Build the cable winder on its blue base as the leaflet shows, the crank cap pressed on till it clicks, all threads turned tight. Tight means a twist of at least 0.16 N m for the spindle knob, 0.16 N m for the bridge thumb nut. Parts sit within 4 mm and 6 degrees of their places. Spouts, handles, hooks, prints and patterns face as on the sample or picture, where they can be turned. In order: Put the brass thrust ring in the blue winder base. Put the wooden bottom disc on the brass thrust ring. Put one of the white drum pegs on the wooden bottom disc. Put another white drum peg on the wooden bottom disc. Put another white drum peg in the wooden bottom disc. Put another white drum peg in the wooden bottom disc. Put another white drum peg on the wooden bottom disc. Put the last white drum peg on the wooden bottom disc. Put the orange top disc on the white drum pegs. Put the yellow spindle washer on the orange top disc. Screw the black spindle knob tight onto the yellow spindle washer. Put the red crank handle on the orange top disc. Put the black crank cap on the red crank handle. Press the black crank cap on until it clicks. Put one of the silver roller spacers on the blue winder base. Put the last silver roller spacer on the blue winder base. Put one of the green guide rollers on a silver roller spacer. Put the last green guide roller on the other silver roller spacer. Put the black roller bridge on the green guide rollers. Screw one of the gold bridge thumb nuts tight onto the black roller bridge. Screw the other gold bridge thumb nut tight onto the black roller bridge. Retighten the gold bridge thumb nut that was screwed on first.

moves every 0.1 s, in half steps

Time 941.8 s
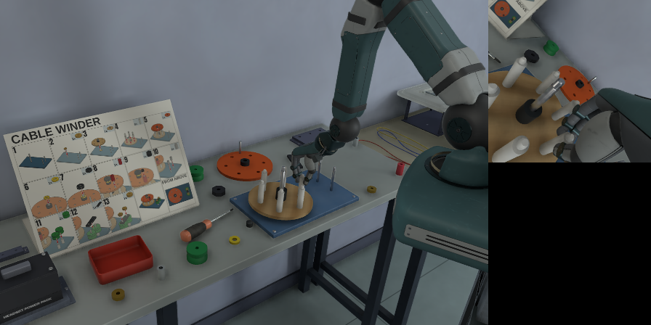C529 R548675538503600503437499578007t516533624i524556625m506555625e575535507

R499494498t500498500i500502500m500502500
Rt500496500i500504500m500504500
Rt500491500i501512500m500514500
Rt500491500i499512499m500515499
Rt500496500i499508500m500509500
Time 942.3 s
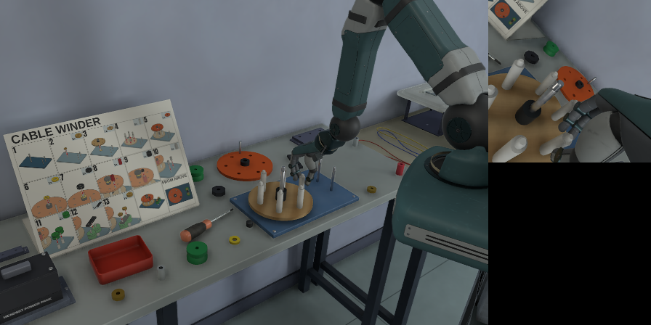C529 R548674538502600503437500578027t516525624i525567625m506567625e575534507

Ri499502500
R500496500t499495500i500506500m500506500
R498484504t499493500i500508500m500508500
R495468507i500507500
R486452517
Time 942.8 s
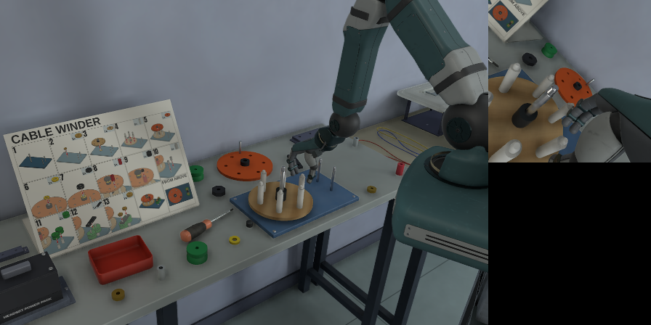C529 R547671539502600503437499578043t515518624i524576625m506576625e576531505

R473446533
R457460555498502501500
R445480571
R437492580
R435498581498502501500
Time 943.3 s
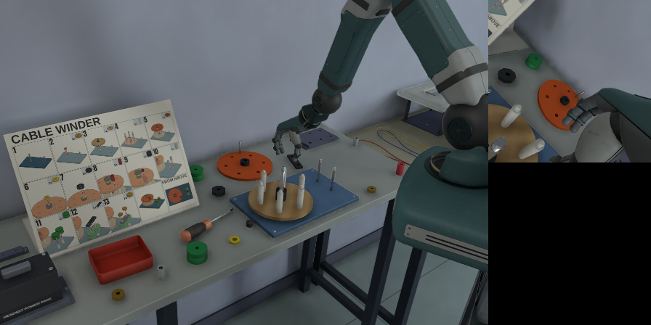C529 R535662554502600502438500578045t515517624i524577625m506577625e577529503

R437500580
R437504580
R437514580500502503500
R437524577
R442536573
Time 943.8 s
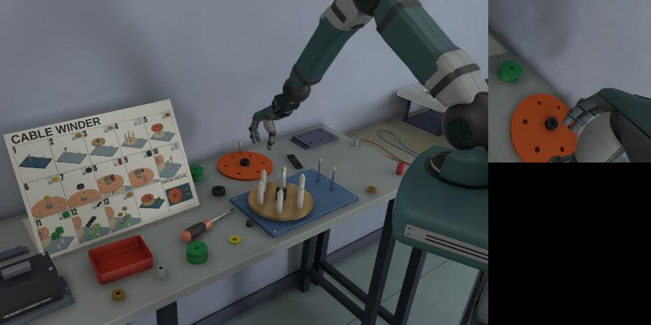C529 R518665575501600500439501579045t515517624i524577625m506577625e571542511

R446546567
R459554553500502503500
R470558539
R484550521
R492538509
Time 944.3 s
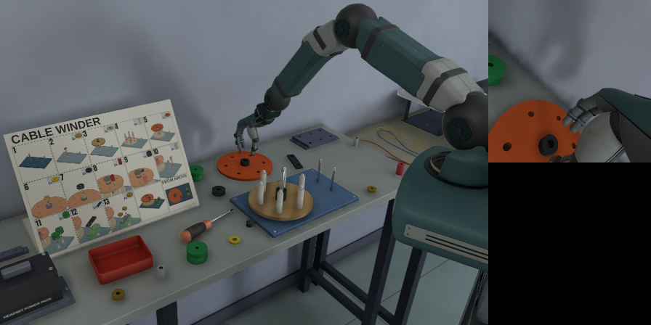C529 R508677588501600499440501580045t515517624i524577625m506577625e565561519

R498522504
R501512502
hold
R500500500
hold
hold
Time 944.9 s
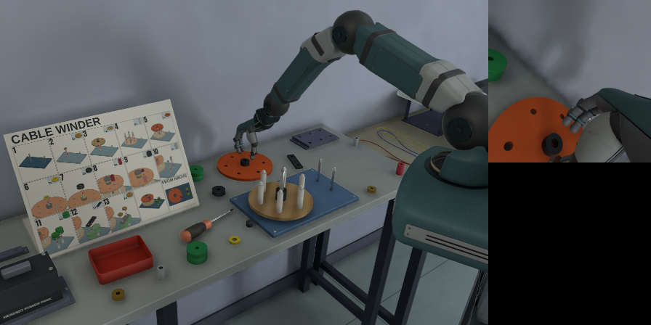C529 R508681588500600500440500580045t515517624i524577625m506577625e564564520

R497512503
R495526507
R497534505
R500534503
R500526500
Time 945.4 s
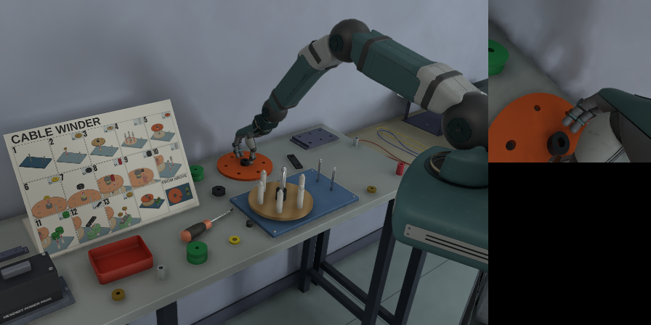C529 R507688589500600500440500580045t515517624i524577625m506577625e563570521

R500516500
hold
R500502500
hold
hold
Rt500505500i500495500m500496500
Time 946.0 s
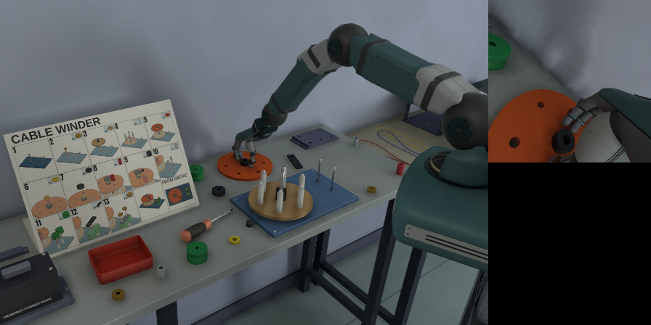C529 R507690589500600500440500580045t515517624i524577625m506577625e563572521

hold
Ri500495500m500496500
Rt500504500i500495500m500496500
Ri500495500m500496500
Rt500503500i500495500m500496500
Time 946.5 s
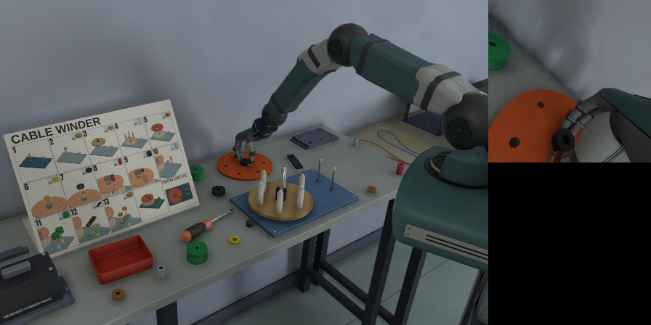C529 R507690589500600500440500580031t515524624i524568625m506570625e563572521

Rt500503500i500495500m500496500
Rt500503500i500495500m500496500
Rt500503500i500499500m500496500
Rt500499500i500501500m500496500
Rt500503500i499497500m500499500
Rt501511497i499492498m500496498
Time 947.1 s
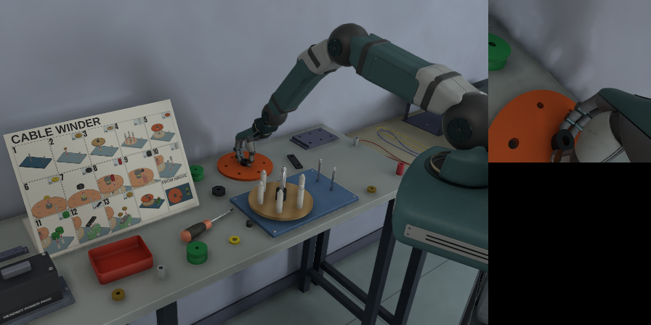C529 R507690590500600500440500580025t515525624i524565626m506566625e563572521

Rt501514497m500495498
Rt501515496i499492497m500494497
Rt501515496m500494498
Rt501516496i498491498m499493498
Rt501517496
R500496500t501517495i498490497m500492497
R500484500t502518495i499490497m500492497
R502466499
R503444495t502520493i499489496m499490496
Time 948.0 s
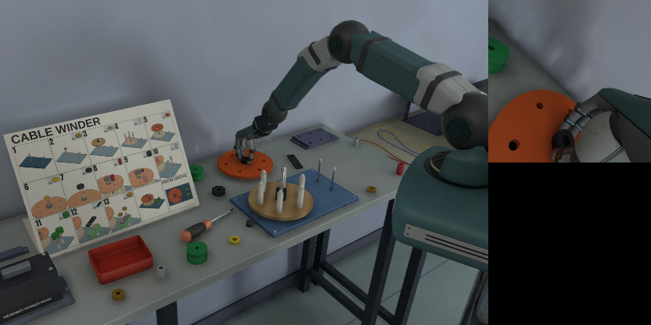C529 R507687589500600500440500580022t515527624i524564626m506565625e563569521

R504426489t502522493i498488496
R507414481
R512408471500498500500
R519410460
R522416449499498498500
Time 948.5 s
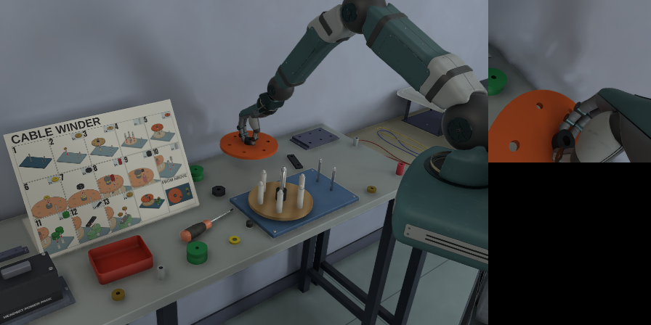C529 R509667584500600500439500579021t514528624i524563625m506565625e568549514

R526426438499496498500
R530438427
R535454418500496500500
R538468412499494498500
R540484408499494498500
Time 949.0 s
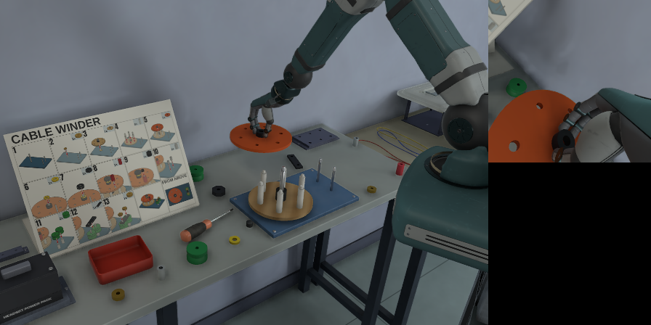C529 R518650564500600500436500577021t514528624i524563625m506565625e575529501

R540496408499494498500
R539502407499494498500
R538504409499494498500
R535508418500494500500
R528510431500494500500
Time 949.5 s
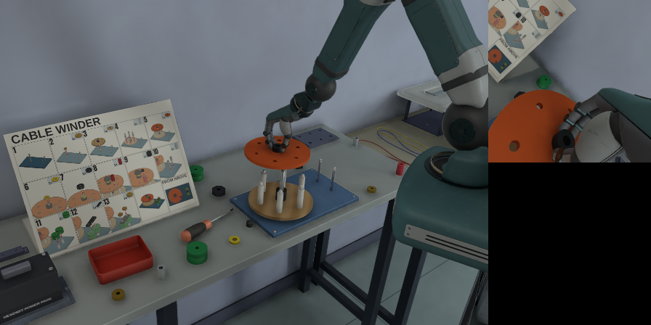C529 R529651540500600501432499573021t514528624i524563625m506565625e580520491

R521510451499496498500
R514508467
R507508481499498498500
R502506490
hold
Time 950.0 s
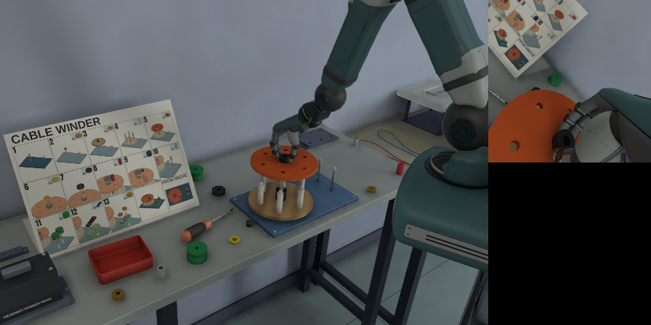C529 R532653532500600500430500571021t514528624i524563625m506565625e580519489

hold
hold
R500500500
R500504500
R500506500
R500506500
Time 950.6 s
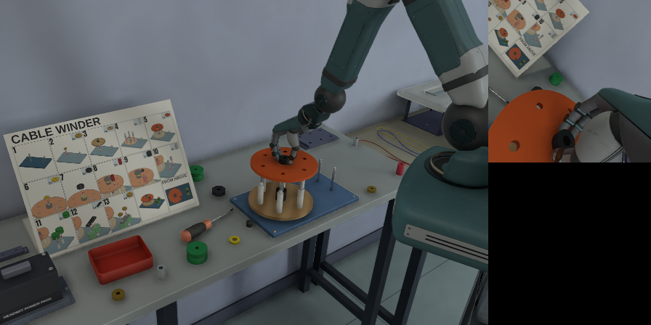C529 R532654532500600500430500571021t514528624i524563625m506565625e579520490

R500506500
R500508500
R500508500
R500510500503498500500
R500510500t504522493m500489496
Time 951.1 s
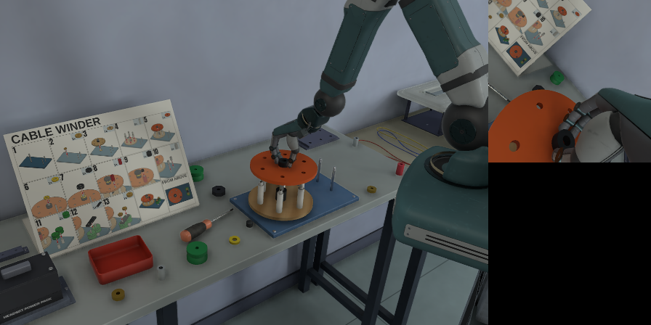C529 R532657532500600501429500571021t514528624i524563625m506565625e577522491

R502510499
R500510500
R500510500
R500510500
R500510500
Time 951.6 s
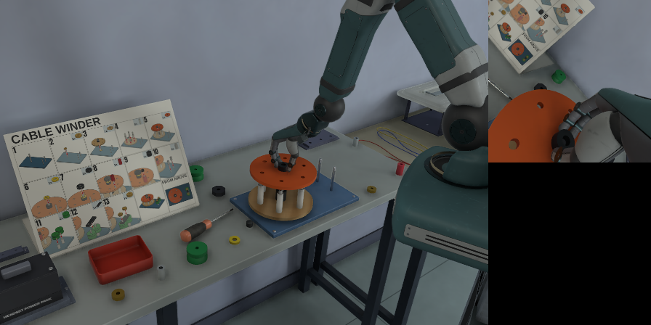C529 R532660532500600501429500571021t515528624i524563625m506565625e575524493

R502506499
R502502499
hold
hold
R500508500
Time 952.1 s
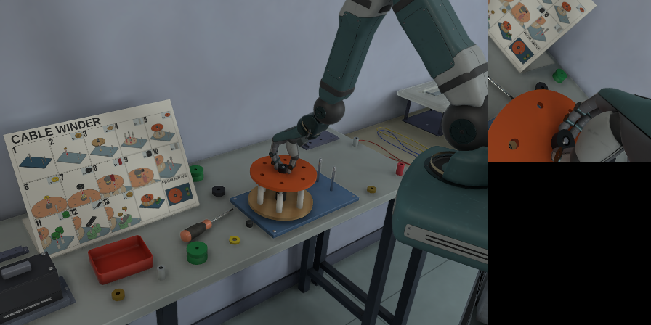C529 R532661532500600501429499571021t515528624i524563625m506565625e575525494

R500516500
R500516500502498499500
R500510500
R500506500
R500506500
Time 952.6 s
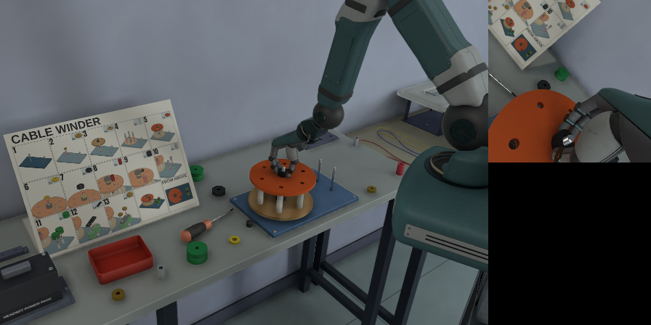C529 R532665532501600502428499570021t516528624i524563625m506565625e573527496

R500506500
R500506500
R500504500
R500504500t501522493
R500504500
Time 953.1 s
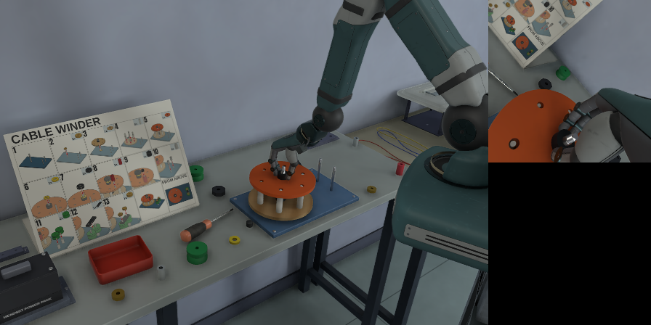C529 R532666532501600502428499570021t515528624i524563625m506565625e571529497

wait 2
Rt501511497i499494498m500495498
R500500500t501500500i500499500m500499500
Rt500498500i500502500m500502500
Rt500496500i500504500m500504500
Rt500491500i500512500m500511500
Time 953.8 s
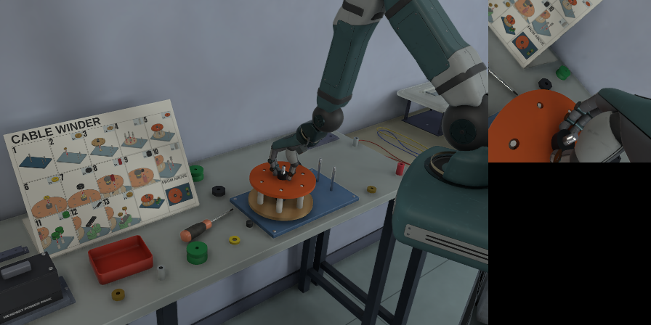C529 R532666532501600502428499570028t515524624i524567625m506568625e571529497

Rt500490500i500512500
Rt500494500i499508500m500506500
Rt500498500
R500496500t500501500
R500486500
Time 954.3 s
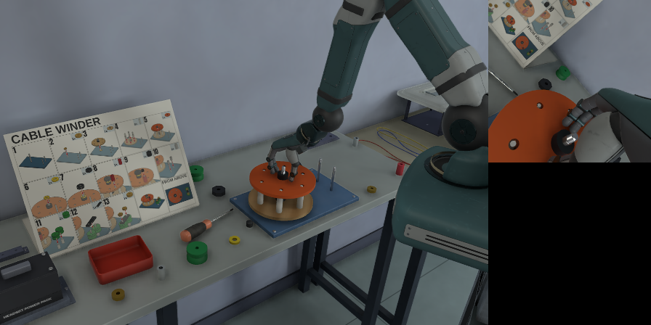C529 R532666532501600502428499570044t515517624i523577626m506576625e572529497

R500472500i500499500
R500460500
R502456499
R502470499
hold
